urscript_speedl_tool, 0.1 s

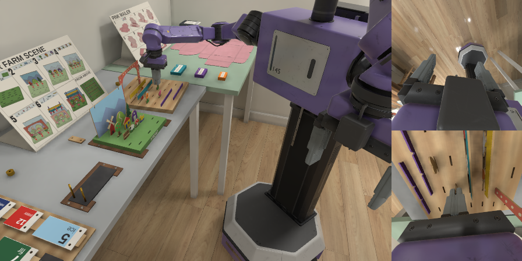R -177 536 1109, 0 100 0, -97 0 23, 3. L 224 289 279, 0 100 0, -55 0 84, 94. Base. Camera 595, 0 59 81, 100 0 0

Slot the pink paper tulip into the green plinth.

speedl(in_tool([0.070, -0.013, -0.100, 0.00, 0.00, 0.00]), a=5) # right
rq_move(255) # right
speedl(in_tool([0.000, 0.000, 0.000, 0.00, 0.00, 0.00]), a=5) # left
rq_move(0) # left
set_base([0.000, 0.000, 0.00])
